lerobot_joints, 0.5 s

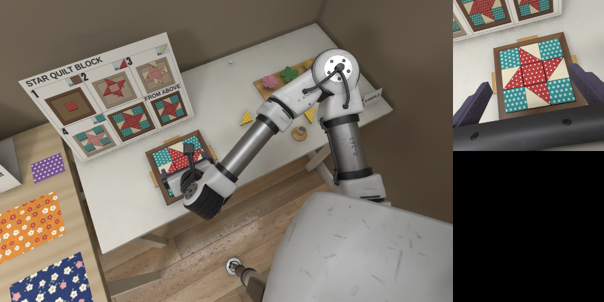R joints -24 110 -96 135 -120 91 117, 342 446 144, 48 49 -73, 72 -70 1, 110. Torso joints 613. Base. Camera 143 273 814, 38 10 -92, 32 -95 3
{"j1.pos": -23.7, "j2.pos": 109.5, "j3.pos": -95.8, "j4.pos": 135.5, "j5.pos": -119.6, "j6.pos": 90.7, "j7.pos": 116.8, "grip.pos": 100, "t1.pos": 613.4, "forward.pos": 0.0, "left.pos": 0.0, "turn_left.pos": 0.0}

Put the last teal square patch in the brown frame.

{"done": true}
